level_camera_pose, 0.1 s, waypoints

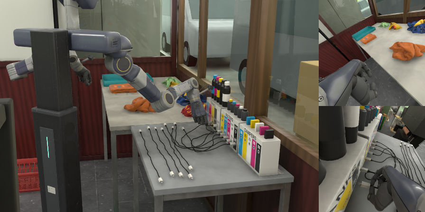R 252 652 1894, 29 95 13, 6 12 -99, 0, tips 16 38 106, 20 52 108, 7 45 63, -10 43 56, -22 42 51. L -422 498 2177, 26 97 -1, -7 0 -100, 7, tips 18 -31 106, 18 -63 108, 7 -44 74, -10 -40 66, -21 -40 59. Base. Camera 692, 0 28 96, 100 0 0
R563663724529595513506512401000t500500500i500500500m500500500r500500500l500500500 L394624794526597499493500400007t500500500i500500500m500500500r500500500l500500500 B500500500

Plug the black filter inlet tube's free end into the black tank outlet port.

R565663724528595513506512401001t502513493i501488492m500499499r500501499 L395625795526597499493500400008t500501500i500500501m500500499
